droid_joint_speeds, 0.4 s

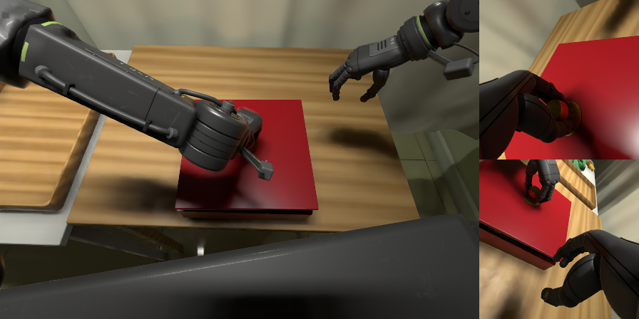R joints 116 85 -111 121 113 -64 -34, 404 -283 1051, -2 -4 -100, 41 91 -4, 39, tips 12 14 104, 20 65 106, 5 65 105, -8 34 55, -18 33 50. L joints 106 13 -111 132 47 -69 96, 364 -66 985, 8 3 -100, -81 59 -5, 15, tips 13 -25 104, 20 -52 105, 5 -53 104, -9 -36 47, -18 -35 43. Torso joints 740. Base. Head -9 62. Camera 117 -12 1391, 46 -7 -88, -16 -99 0

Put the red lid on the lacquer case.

[0.00, 0.00, 0.00, 0.00, 0.00, 0.00, 0.00, 0.52, 0.000, 0.000, 0.000, 0.000, 0.000, 0.000, 0.000, 0.000, 0.000, 0.000, 0.000, 0.000, 0.000, 0.000, 0.000, -0.05, -0.02, -0.05, -0.01, -0.07, 0.00, 0.03, 0.99, 0.000, 0.000, 0.000, 0.000, 0.000, 0.000, 0.000, 0.000, 0.000, 0.000, 0.000, 0.000, 0.000, 0.000, 0.000, -0.001, 0.000, 0.000, 0.000, 0.00, 0.00]
